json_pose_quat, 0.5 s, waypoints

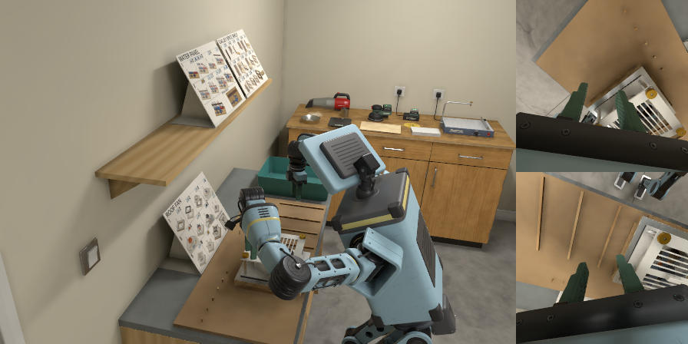R 413 -155 257, -1 1 -100, -61 79 1, 43. L 439 310 258, 1 1 -100, 66 -75 0, 43. Base. Camera -16 1490 1141, 31 -85 -42, -94 -35 2
{"right": {"position": [0.413, -0.155, 0.257], "rotation": [0.003, 0.322, -0.947, -0.005], "gripper": 0.043}, "left": {"position": [0.439, 0.310, 0.258], "rotation": [0.002, -0.936, -0.353, -0.005], "gripper": 0.043}, "base": [0.000, 0.000, 0.000]}

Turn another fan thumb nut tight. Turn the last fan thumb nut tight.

{"done": true}
